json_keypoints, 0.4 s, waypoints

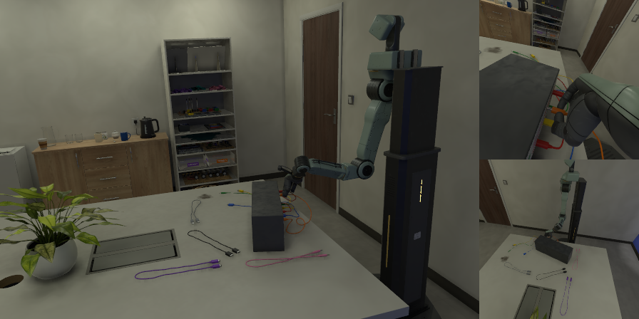R 317 437 863, 18 30 -94, 82 -57 -3, 0, tips 21 42 129, 25 67 131, 8 54 76, -13 51 67. Base. Camera -1239 1452 1574, 87 -42 -26, -45 -89 -5
{"arm": {"points": [295.9, 401.5, 975.8, 308.9, 442.7, 863.4, 325.3, 431.3, 862.9], "thumb": [21.5, 41.9, 128.5], "index": [24.6, 66.9, 130.8], "middle": [8.5, 54.0, 75.5], "ring": [-13.5, 51.4, 67.3]}, "base": [0.0, 0.0, 0.000]}

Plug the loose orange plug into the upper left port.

{"arm": {"points": [302.4, 411.9, 975.6, 315.3, 453.1, 863.2, 331.7, 441.7, 862.6], "thumb": [26.1, 70.2, 110.4], "index": [30.8, 40.8, 111.7], "middle": [8.5, 54.0, 75.9], "ring": [-13.5, 51.4, 67.2]}, "base": [0.2, 0.0, 0.000]}
